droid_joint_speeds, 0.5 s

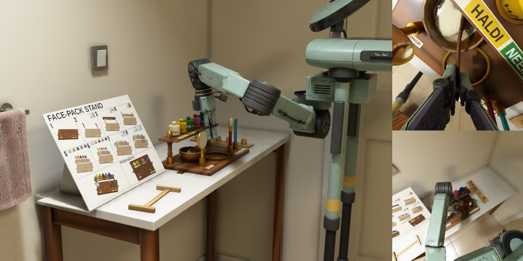R joints -83 110 72 115 57 103 98, 563 133 908, -17 -3 -99, 68 -72 -9, 4. Torso joints 544. Base. Camera -208 1742 1324, 45 -87 -22, -89 -46 0

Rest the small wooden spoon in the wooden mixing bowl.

[-0.03, 0.08, -0.03, 0.34, 0.29, -0.05, 0.15, 1.00, -0.002, 0.000, 0.000, 0.000]
